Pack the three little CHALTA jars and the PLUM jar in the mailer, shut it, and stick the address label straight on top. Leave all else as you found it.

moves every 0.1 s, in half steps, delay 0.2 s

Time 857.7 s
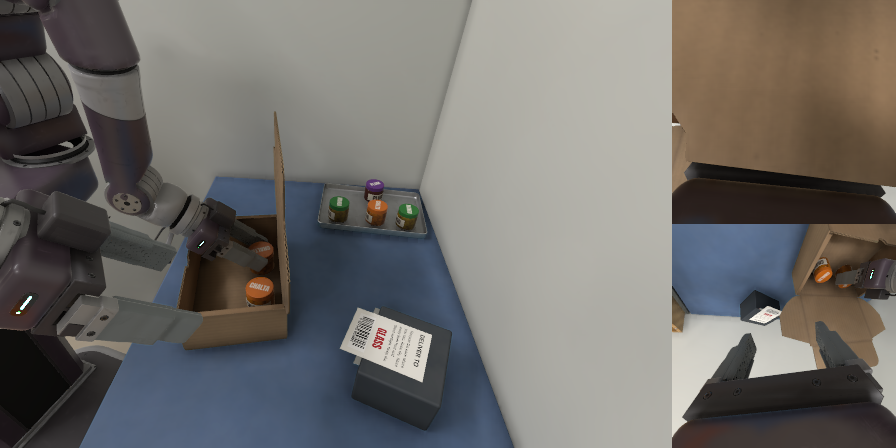C538 R469566304559571538447500585084e385476290 L475615365576564512485500599046e431509358

L498498501
hold
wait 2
L496478500
L489454501
L482430509500502500500
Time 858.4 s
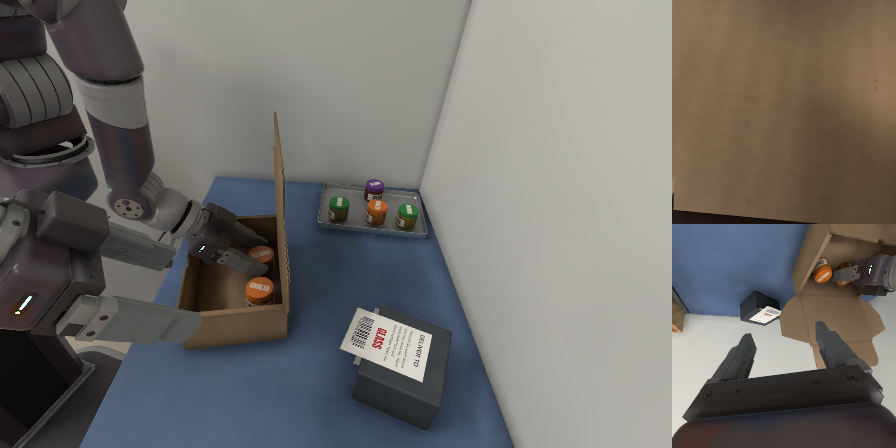C538 R469566304559571538447500585084e385476290 L475616365576564512485500599059e431508358

L482414522500504500500
L483422548501510502500
L486440569502514504500
L492462577501514506500
L493476574501514506500
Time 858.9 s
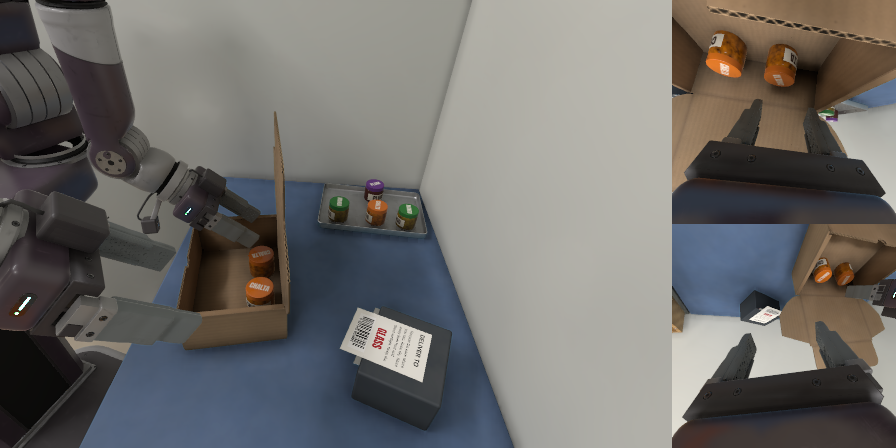C538 R468566304559571538447500585084e385476290 L471598372576565508490500600059e418490373

L493488570503512507500e486482564
L495496569503512507503e493488556
L498502570503510507500e499494558
L499506573502510508500e502500556
Re502500499 L506510579502510510500e511502561
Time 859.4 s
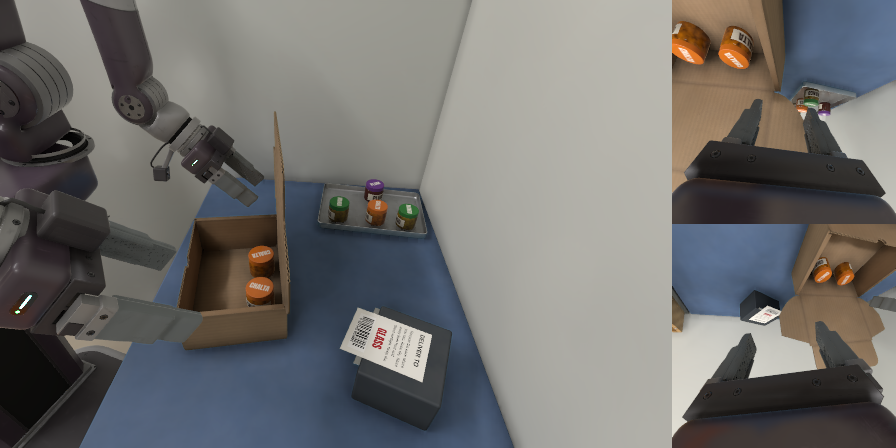C538 R468566304559571538447500585084e385476290 L469594391571570499503499600059e414485391

L518512584502508510500
L540506580502508510500
L565496571502508510500
L583488554503508507500
L591482534503508505500
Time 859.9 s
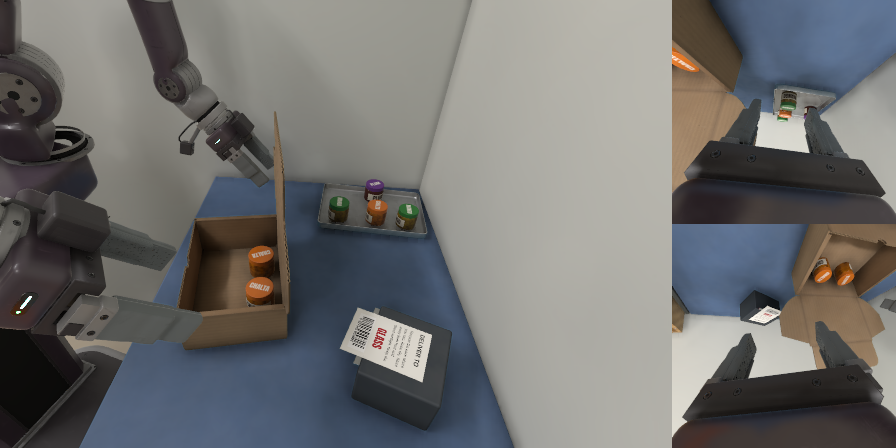C538 R468566304559571538447500585084e386476290 L475596411565576493512499599062e419486405

L593480518502510504500
L591482505501514502500
L590490495500518500500
L592498488500520500500
L593508480498522501500
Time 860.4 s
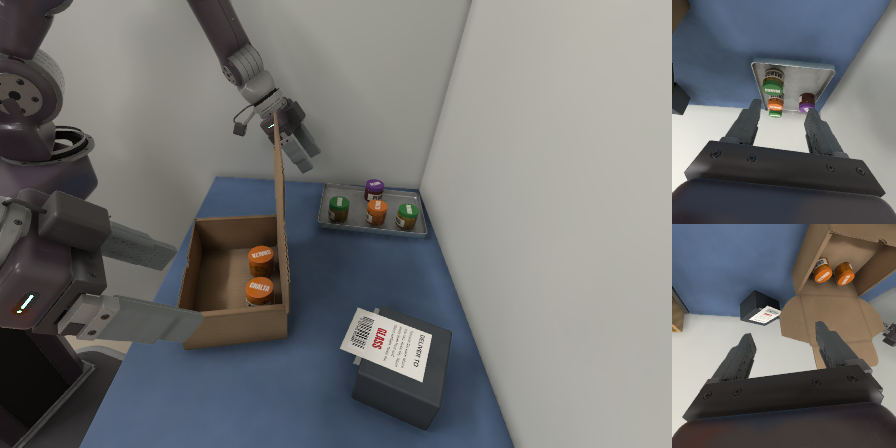C538 R469566304559571537447500585084e386476290 L499593419560579488522498597062e431490409

L594518473498526501500
L590528466498526501500
L582534463500524500500
L559534470500518500500
L534530477500512500500
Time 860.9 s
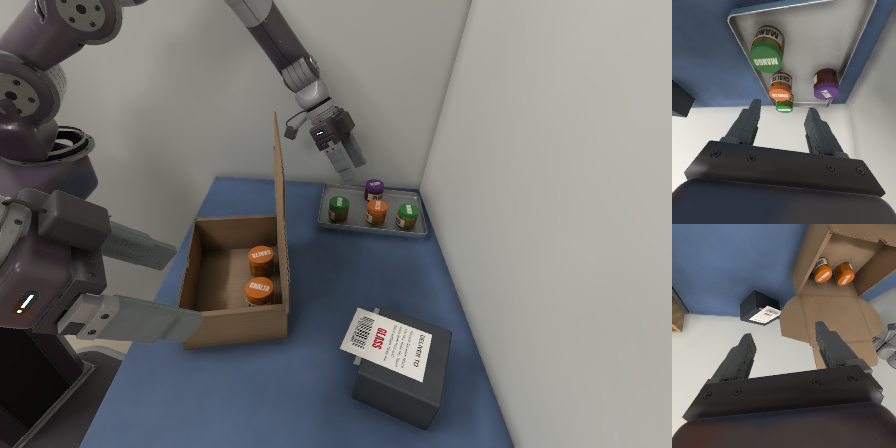C538 R469566304559571537447500585084e385476290 L523599415554581475542500591062e446506410

L513516485
hold
hold
hold
L498498496
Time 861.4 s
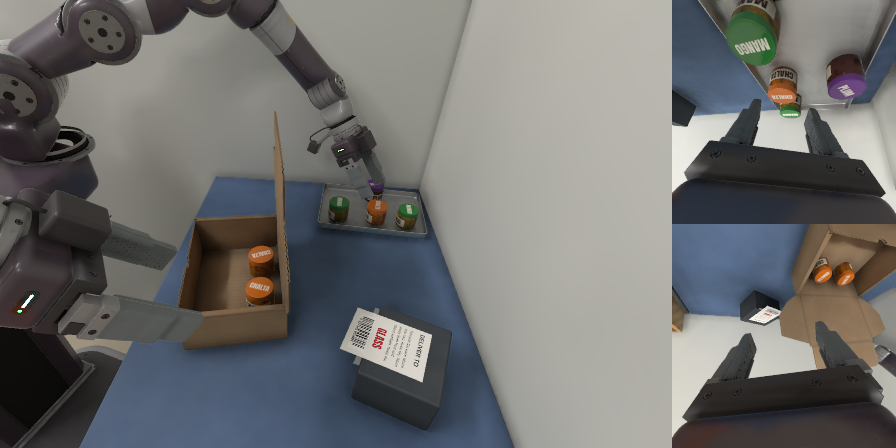C538 R469566304559571537447500585084e385476290 L530605412551581472549500587062e450512410

hold
L500506496
L506520490
L511534486
L515544484
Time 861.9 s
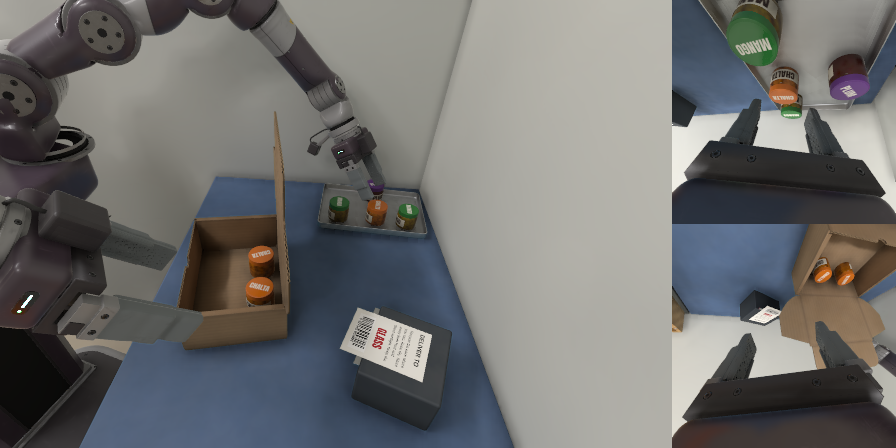C538 R469566304559571537447500585084e385476290 L531607411551581471549500587062e451514410

L515542486500500500500
L512536488
L507522492
L502508495
hold
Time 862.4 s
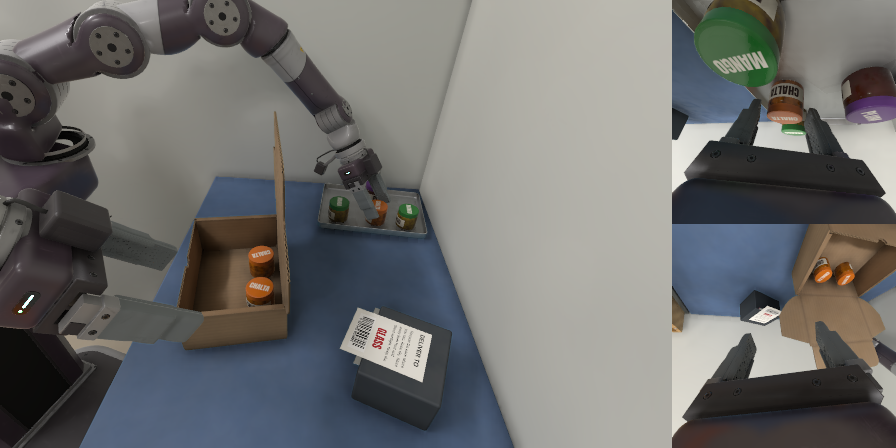C538 R469566304559571537447500585084e385476290 L535617408551581471549500587062e456524409

L497498499
L498498501500500500474
hold
hold
hold
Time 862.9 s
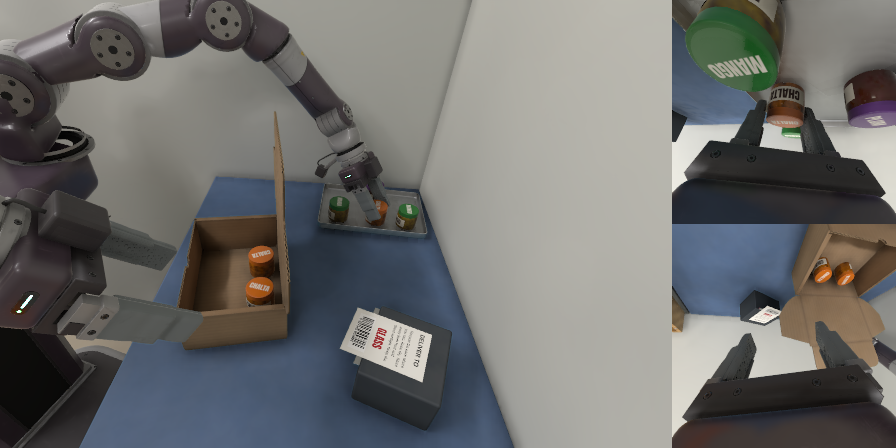C538 R469566304559571537447500585084e385476290 L535618408551581471549500587046e456524409

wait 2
L495474498
L488450499
L467432505
L438430509500496500500
L413440513500488500500
L398458518500482500500
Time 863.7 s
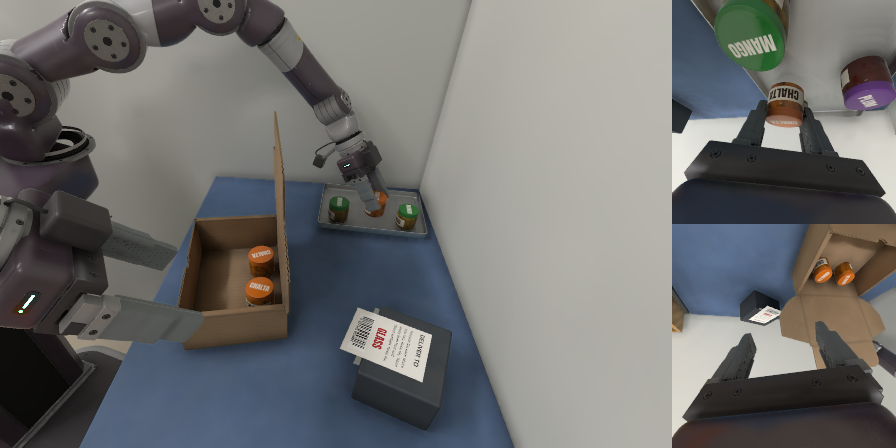C538 R469566304559571538447500585084e385476290 L531608409552581472548500588046e450511409

L395474517498478501500
L398480513499476503500
L400484510501476502500
L401486507500476500500
L400486503498474501500
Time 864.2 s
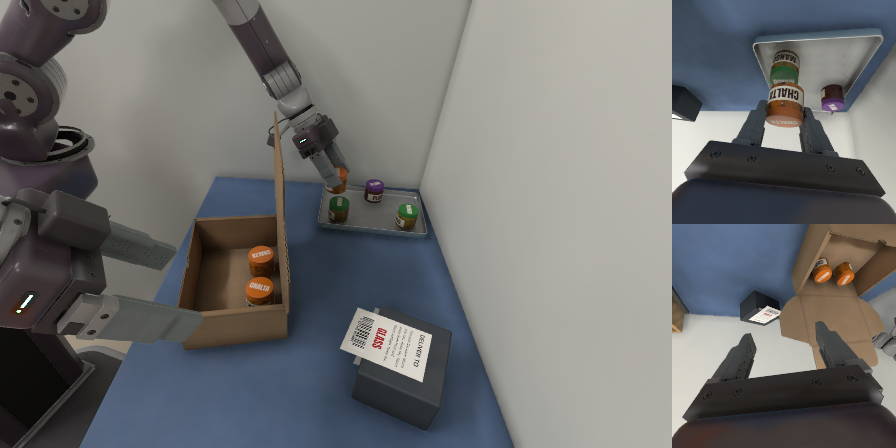C538 R469566304559571538447500585084e385476290 L506598412556580481531500595046e434493407

L396488496498474501500
L395488484501476502500
L400490470501478502500
L413492453500480500500
L428494441498484501500e453482452
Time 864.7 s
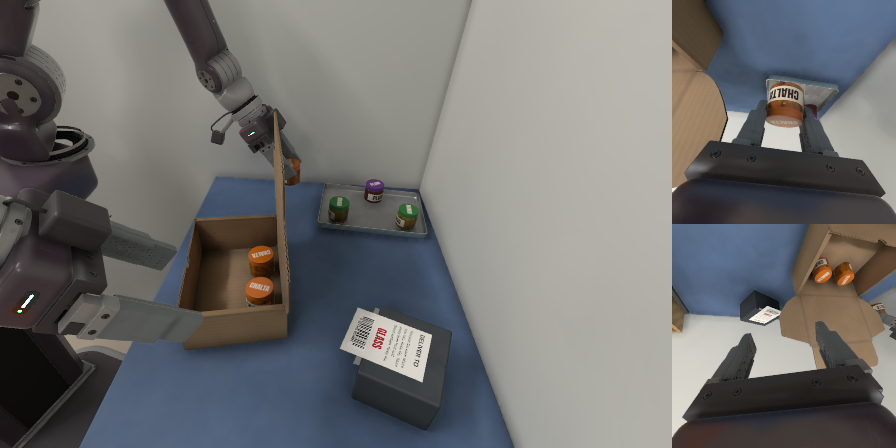C538 R469566304559571537447500585084e386476290 L480595411560580495509500600046e417484401

L446494433498488501500e462486452
L459494428498490501500e466488452
L467492430499492503500e468490455
L473488433498492501500e470492461
L478486435498494501500e476490467
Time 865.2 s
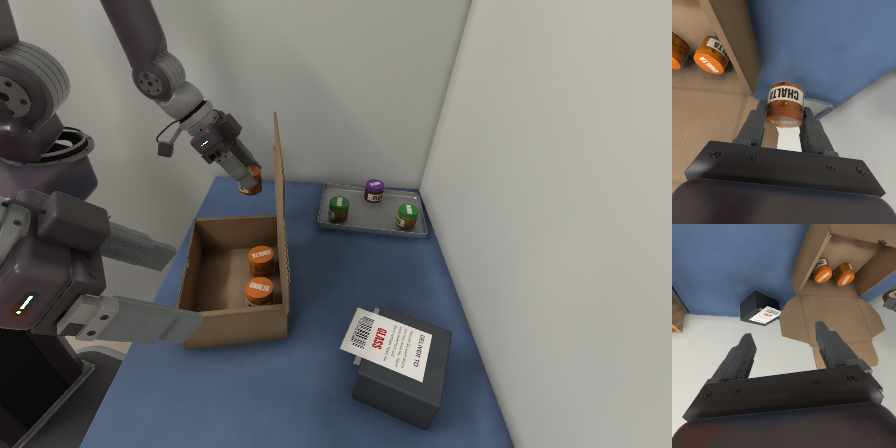C538 R469566304559571537447500585084e385476290 L465593395559580503495500600046e407481388

L481484436498496501500
L486484434500496500500
L490486432500496500500
L493490424498496501500
L495496416e504502458
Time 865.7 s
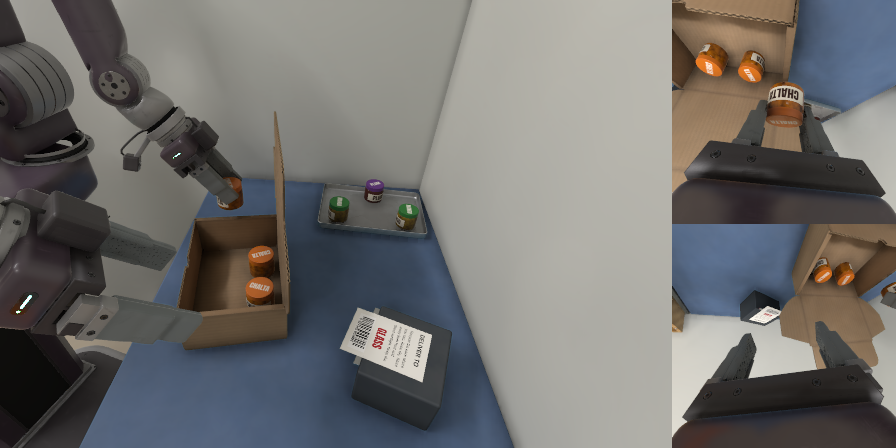C538 R468566304559571537447500585084e385476290 L460590378559581507489499599046e403478379

L498506403498498501500e509512449
L500512394498496501500e517518437
L501518391
L505526398
L508532428
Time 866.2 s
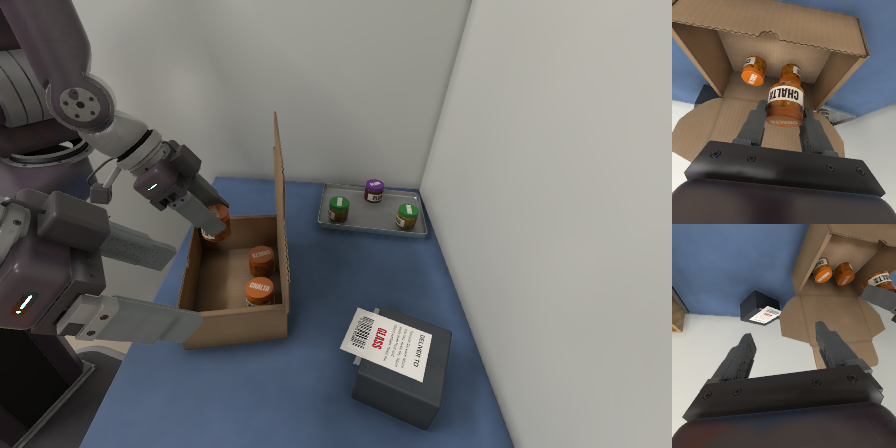C538 R469566304559571537447500585084e385476290 L460591355558581509485499599046e407481364

L508532461
L505518487
L501506497
hold
hold
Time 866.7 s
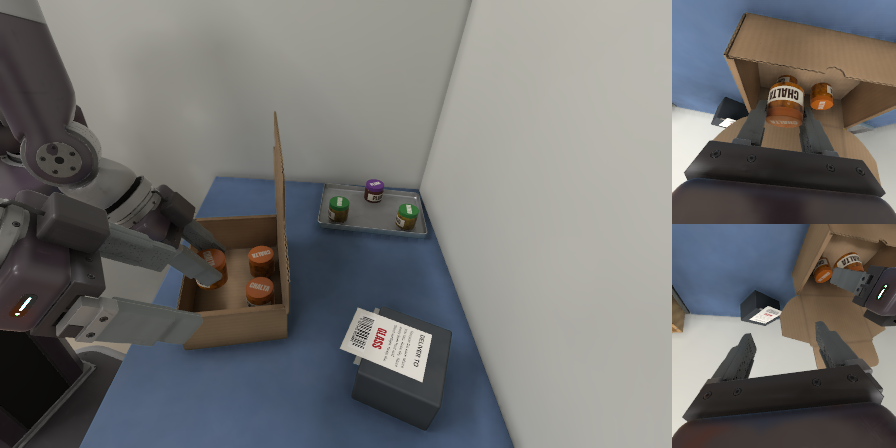C538 R469566304559571538447500585084e385476290 L462598342558581509486500599046e412486355

L498498501
hold
hold
L499498503
hold
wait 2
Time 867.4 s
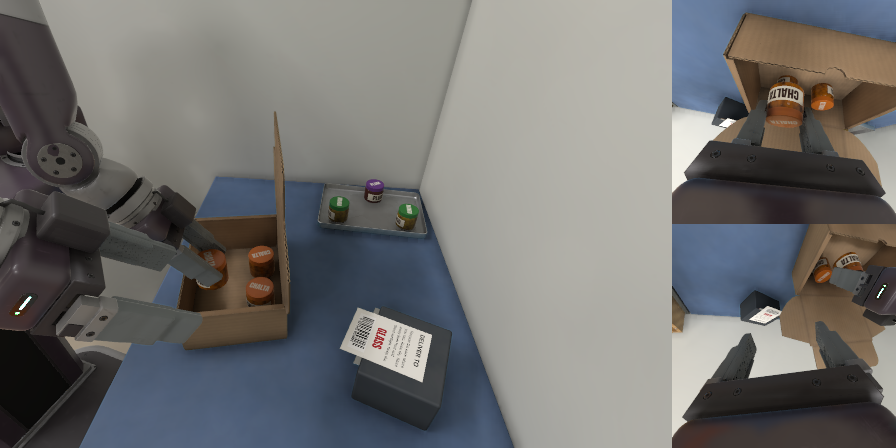C538 R469566304559571538447500585084e385476290 L463598342558581508486500599046e412486355

L501514502499498498500
L504532505
L507550506500498500500
L507560506
L505556506
L503544505
